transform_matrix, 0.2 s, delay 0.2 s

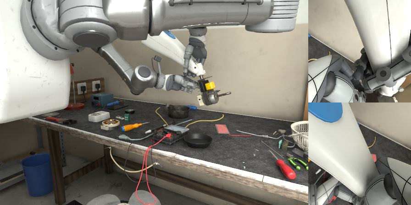R 611 -197 305, -40 18 -90, 91 -1 -40, 3, tips 18 43 130, 25 66 133, 6 59 131, -10 65 129. L 641 -241 248, 11 -96 -24, -99 -13 8, 0, tips 17 -43 133, 19 -57 135, 7 -48 67, -11 -47 60. Camera -220 -582 389, 82 53 -22, 54 -84 -1
right matrix: 0.079 0.915 -0.396 0.611 0.983 -0.005 0.184 -0.197 0.166 -0.404 -0.900 0.305; gripper: 0.003; thumb: 0.018 0.043 0.130; index: 0.025 0.066 0.133; middle: 0.006 0.059 0.131; ring: -0.010 0.065 0.129
left matrix: 0.104 -0.989 0.108 0.641 -0.229 -0.129 -0.965 -0.241 0.968 0.075 -0.240 0.248; gripper: 0.000; thumb: 0.017 -0.043 0.133; index: 0.019 -0.057 0.135; middle: 0.007 -0.048 0.067; ring: -0.011 -0.047 0.060

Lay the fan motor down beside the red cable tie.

right matrix: 0.078 0.917 -0.390 0.611 0.985 -0.011 0.170 -0.197 0.152 -0.398 -0.905 0.308; gripper: 0.000; thumb: 0.009 0.066 0.119; index: 0.024 0.056 0.130; middle: 0.006 0.056 0.130; ring: -0.011 0.058 0.126
left matrix: 0.103 -0.989 0.108 0.641 -0.229 -0.129 -0.965 -0.239 0.968 0.075 -0.239 0.251; thumb: 0.019 -0.064 0.125; index: 0.022 -0.036 0.125; middle: 0.007 -0.048 0.068; ring: -0.011 -0.046 0.060
